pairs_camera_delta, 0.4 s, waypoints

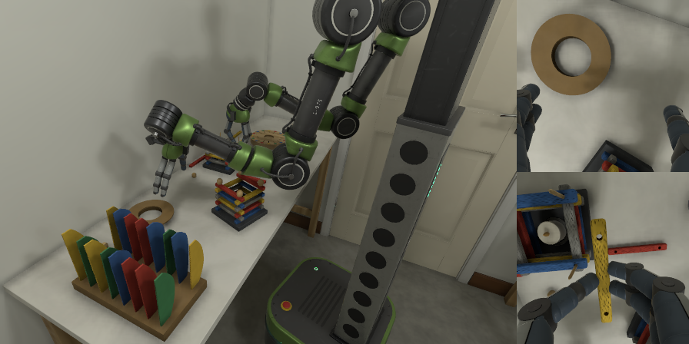R -80 -112 1113, -5 87 49, 91 25 -33, 8, tips 0 -12 144, 12 13 146, -12 12 147. L -266 18 901, -22 82 54, 25 -49 84, 126, tips 0 75 145, 12 -74 146, -12 -74 147. Base. Camera 1381, 5 -87 -50

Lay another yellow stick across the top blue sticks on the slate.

R: position x=+5 y=-36 z=+45 rotation rx=+0.2 ry=+0.0 rz=-0.3 grip=-8 thumb thumb_x=+0 thumb_y=+19 thumb_z=-9 index index_x=+0 index_y=-16 index_z=-7 middle middle_x=+0 middle_y=-16 middle_z=-7 | L: position x=+0 y=+0 z=+0 rotation rx=-0.1 ry=+0.0 rz=+0.0 thumb thumb_x=+0 thumb_y=+0 thumb_z=+0 index index_x=+0 index_y=+0 index_z=+0 middle middle_x=+0 middle_y=+0 middle_z=+0 | base forward=+0 left=+0 turn_left=+0.0
